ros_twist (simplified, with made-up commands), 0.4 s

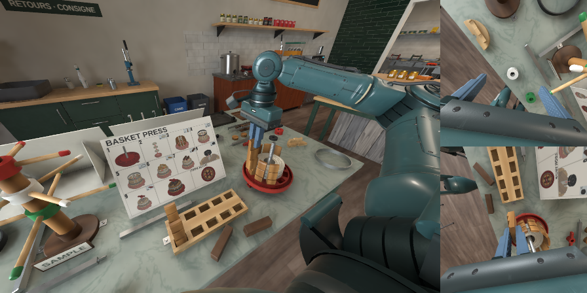R 382 -334 282, 0 0 -100, 100 0 0, 11. L 339 399 253, 0 0 -100, 68 -74 0, 110. Base. Camera 105 -45 529, 71 -42 -57, -51 -86 0

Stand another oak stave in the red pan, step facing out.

right_twist: {linear: {x: -0.042, y: -0.228, z: 0.111}, angular: {x: 0.00, y: 0.00, z: 0.00}}
right_gripper: {position: 0.000}
left_twist: {linear: {x: 0.000, y: 0.000, z: 0.000}, angular: {x: 0.00, y: 0.00, z: 0.00}}
left_gripper: {position: 0.110}
cmd_vel: {linear: {x: 0.000, y: 0.000}, angular: {z: 0.000}}
